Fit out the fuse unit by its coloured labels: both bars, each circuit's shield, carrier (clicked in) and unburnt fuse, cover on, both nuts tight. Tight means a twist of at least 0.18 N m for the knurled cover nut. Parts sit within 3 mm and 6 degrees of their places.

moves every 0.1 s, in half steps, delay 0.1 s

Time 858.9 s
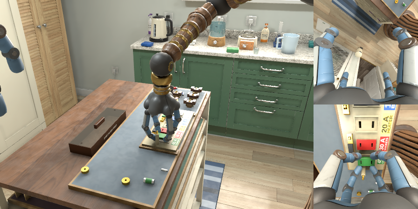C528 R505651476500600500543500410044t500468679i532500678m500532678r468500679e567540549 L429539339500600500548500588195t500610679i610500679m500390679r390500679e482478427

hold
hold
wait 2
R504502500
R504504500
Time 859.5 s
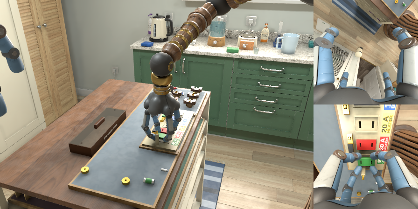C528 R505651476500600500543500410044t500468679i532500678m500532678r468500678e567540549 L429539339500600500548500588195t500610679i610500679m500390679r390500679e482478427

R504506500
R502508501
hold
hold
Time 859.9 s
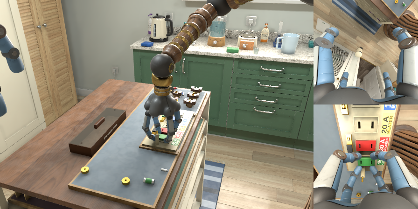C528 R505653476500600500543500410044t500468679i532500678m500532678r468500678e567541549 L429539339500600500548500588195t500610679i610500679m500390679r390500679e482478427

hold
Rt500502499i498501499m501498499r503498499
Rt500501500i499500500m500499500r501500500
Rt500499500i501500500m500501500r499500500
Rt500498500i502500500m500502500r498500500
Rt500497500i503501500m500503500r498499500
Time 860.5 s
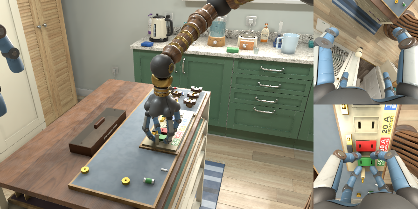C528 R505653476500600500543500410045t500468679i532499679m500533679r467501679e567541549 L429539339500600500548500588195t500610679i610500679m500390679r390500679e482478427

Rt500497500i503501500r497499500
hold
Rt500498500i502500500
Rm500501500
hold
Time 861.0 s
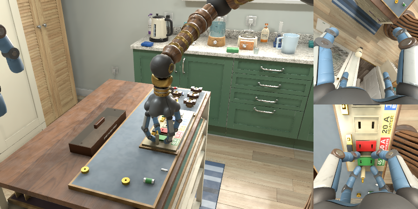C528 R505653476500600500543500410053t500463679i536500679m500536679r464500679e567541549 L429539339500600500548500588195t500610679i610500679m500390679r390500679e482478427

hold
R503488499
R503472499
R501454498
R502444497
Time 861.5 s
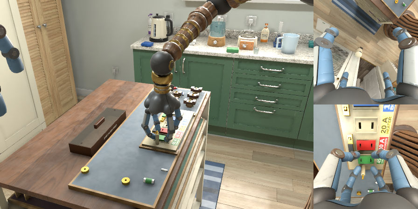C528 R505649476500600500543500410053t500463679i537500679m500536679r464500679e568540550 L429539339500600500548500588195t500610679i610500679m500390679r390500679e482478427

R503448499
R503462499
R501480498
hold
